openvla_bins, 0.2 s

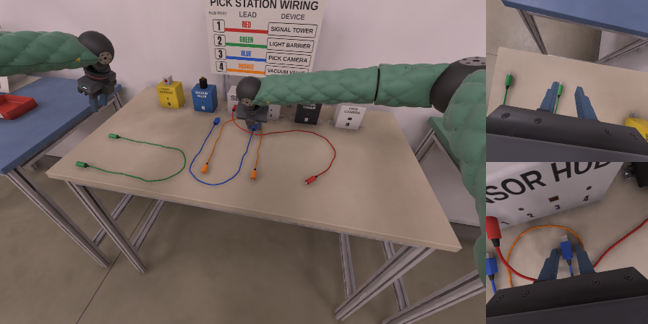R 45 -142 887, 11 37 92, 97 17 -18, 32. L -495 -196 772, -42 57 71, 27 -67 70, 32. Camera 1384, 0 -73 -69

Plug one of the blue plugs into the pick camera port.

128 128 128 128 128 128 0 128 128 128 128 128 128 75
